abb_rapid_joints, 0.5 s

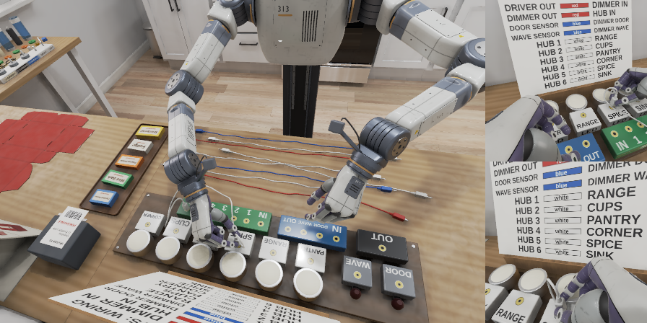R joints 62 21 -59 53 82 -37 29, 766 -69 870, 2 70 -71, 100 -1 1, 1, tips 15 34 124, 16 56 125, 7 45 63, -10 43 56, -22 42 51. L joints 78 42 -86 86 74 -37 59, 676 103 924, -1 -57 -82, -100 2 0, 13, tips 15 -27 124, 15 -67 125, 7 -43 74, -10 -40 66, -22 -39 59. Torso joints 652. Base. Camera 1011 91 1485, -61 -25 -75, -25 96 -12
T_ROB_R: MoveAbsJ [62.3,21.5,-59.2,53.1,81.8,-37.0,28.8], vmax, fine, tool0;
T_ROB_R: g_MoveTo 1.4;
T_ROB_R: Set_thumb [15.0,34.2,124.0];
T_ROB_R: Set_index [15.9,56.4,125.5];
T_ROB_R: Set_middle [6.8,44.7,62.7];
T_ROB_R: Set_ring [-10.1,43.2,56.0];
T_ROB_R: Set_little [-21.7,41.9,51.2];
T_ROB_L: MoveAbsJ [78.4,41.8,-85.7,86.0,74.3,-37.1,58.8], vmax, fine, tool0;
T_ROB_L: g_MoveTo 13.4;
T_ROB_L: Set_thumb [15.0,-26.5,124.4];
T_ROB_L: Set_index [15.5,-66.7,125.0];
T_ROB_L: Set_middle [6.6,-43.2,73.9];
T_ROB_L: Set_ring [-9.7,-40.1,66.2];
T_ROB_L: Set_little [-21.6,-39.2,59.3];
Set_torso [652.4];
Set_base [0.0,0.0,0.0];

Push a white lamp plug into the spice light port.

T_ROB_R: MoveAbsJ [61.5,20.8,-58.8,51.7,82.4,-36.3,27.2], vmax, fine, tool0;
T_ROB_R: g_MoveTo 0.0;
T_ROB_R: Set_thumb [18.0,59.1,114.0];
T_ROB_R: Set_index [20.9,31.8,113.9];
T_ROB_R: Set_middle [6.8,44.8,62.7];
T_ROB_R: Set_ring [-10.2,43.2,55.5];
T_ROB_R: Set_little [-21.4,41.8,51.3];
T_ROB_L: MoveAbsJ [78.4,41.7,-85.7,85.8,74.5,-37.0,58.6], vmax, fine, tool0;
T_ROB_L: Set_thumb [15.7,-26.9,124.4];
T_ROB_L: Set_index [15.4,-66.4,124.9];
T_ROB_L: Set_middle [6.6,-43.3,74.2];
T_ROB_L: Set_ring [-9.8,-40.0,65.6];
T_ROB_L: Set_little [-21.5,-39.2,59.3];
